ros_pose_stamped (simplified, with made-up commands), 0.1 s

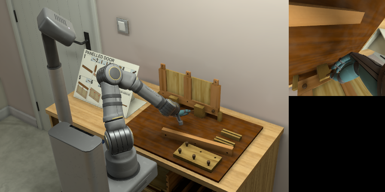R 525 -28 95, 89 -37 -28, 13 77 -62, 7, tips 13 29 104, 20 48 106, 5 48 105. Base. Camera -887 -927 1269, 65 53 -54, 60 -80 -6
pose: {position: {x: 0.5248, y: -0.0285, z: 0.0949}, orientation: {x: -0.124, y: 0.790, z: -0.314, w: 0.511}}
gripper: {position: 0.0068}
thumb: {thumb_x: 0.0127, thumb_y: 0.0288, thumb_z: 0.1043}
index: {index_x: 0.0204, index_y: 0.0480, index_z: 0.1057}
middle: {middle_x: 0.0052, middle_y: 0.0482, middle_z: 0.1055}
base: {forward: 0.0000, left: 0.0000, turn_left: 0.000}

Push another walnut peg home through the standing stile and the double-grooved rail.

pose: {position: {x: 0.5444, y: 0.0026, z: 0.0822}, orientation: {x: -0.199, y: 0.737, z: -0.313, w: 0.564}}
gripper: {position: 0.0000}
thumb: {thumb_x: 0.0141, thumb_y: 0.0407, thumb_z: 0.1004}
index: {index_x: 0.0192, index_y: 0.0424, index_z: 0.1036}
middle: {middle_x: 0.0050, middle_y: 0.0426, middle_z: 0.1031}
base: {forward: 0.0000, left: -0.0001, turn_left: 0.000}
